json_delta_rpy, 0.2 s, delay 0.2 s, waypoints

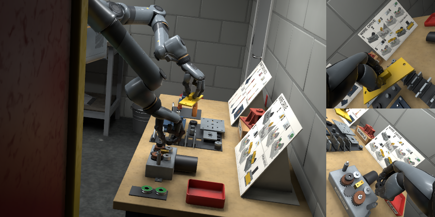R 537 -197 984, 9 7 -99, 81 58 12, 17, tips 16 31 123, 25 64 125, 6 64 124, -14 43 56. L 505 192 1045, 1 -1 -100, -100 5 -1, 7, tips 17 -34 123, 24 -58 125, 6 -57 124, -14 -43 56. Base. Camera 929 -1528 1534, -29 91 -30, 94 33 10

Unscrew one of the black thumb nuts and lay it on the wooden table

{"right": {"position": {"x": 66.6, "y": -8.4, "z": -10.0}, "rotation": {"roll": -0.1, "pitch": 0.3, "yaw": -45.5}, "grip": 0.02, "thumb": {"thumb_x": 3.1, "thumb_y": 23.7, "thumb_z": -8.9}, "index": {"index_x": -1.0, "index_y": -13.0, "index_z": -5.0}, "middle": {"middle_x": 0.0, "middle_y": -10.4, "middle_z": -4.0}, "ring": {"ring_x": 0.1, "ring_y": 0.0, "ring_z": -0.1}}, "left": {"position": {"x": 1.3, "y": 0.1, "z": -0.5}, "rotation": {"roll": 0.3, "pitch": 0.3, "yaw": 0.4}, "grip": 0.00, "thumb": {"thumb_x": 5.5, "thumb_y": -38.0, "thumb_z": -20.0}, "index": {"index_x": -2.0, "index_y": 25.6, "index_z": -12.9}, "middle": {"middle_x": 0.0, "middle_y": 19.2, "middle_z": -11.1}, "ring": {"ring_x": 0.2, "ring_y": -0.1, "ring_z": 0.0}}, "base": {"forward": 0.1, "left": 0.0, "turn_left": 0.1}}
